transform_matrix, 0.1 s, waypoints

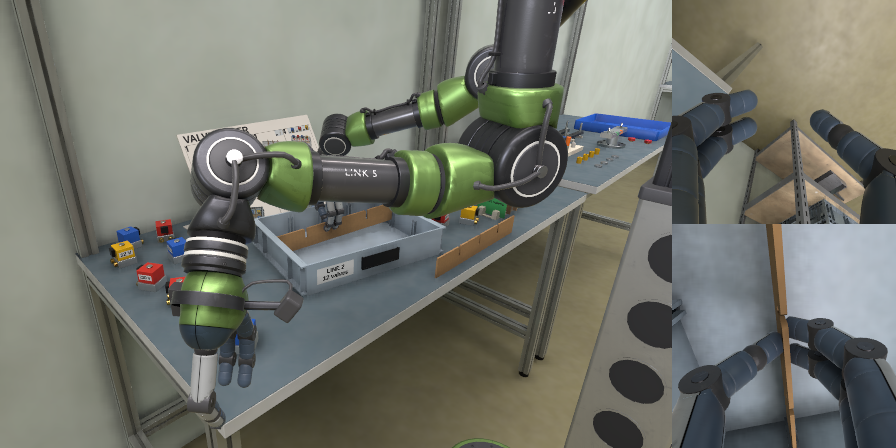R 580 39 58, -14 2 -99, -97 21 14, 0, tips 0 -7 144, 12 7 146, -12 7 146. L 172 567 151, 0 0 -100, -64 76 0, 40, tips 0 29 145, 12 -28 146, -12 -28 146. Base. Camera -168 730 512, 66 -63 -41, -69 -72 1
right matrix: -0.210 -0.967 -0.143 0.580 -0.978 0.209 0.022 0.039 0.008 0.144 -0.990 0.058; gripper: 0.000; thumb: 0.000 -0.007 0.144; index: 0.012 0.007 0.146; middle: -0.012 0.007 0.146
left matrix: -0.765 -0.644 0.001 0.172 -0.644 0.765 0.001 0.567 -0.001 0.001 -1.000 0.151; gripper: 0.040; thumb: 0.000 0.029 0.145; index: 0.012 -0.028 0.146; middle: -0.012 -0.028 0.146
base: 0.000 0.000 0.000

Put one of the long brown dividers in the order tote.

right matrix: -0.209 -0.967 -0.145 0.579 -0.978 0.209 0.018 0.037 0.013 0.146 -0.989 0.047; thumb: 0.000 0.016 0.131; index: 0.012 -0.015 0.134; middle: -0.012 -0.014 0.135
left matrix: -0.765 -0.644 0.000 0.172 -0.644 0.765 0.003 0.566 -0.002 0.002 -1.000 0.151; index: 0.012 -0.028 0.147; middle: -0.012 -0.028 0.147
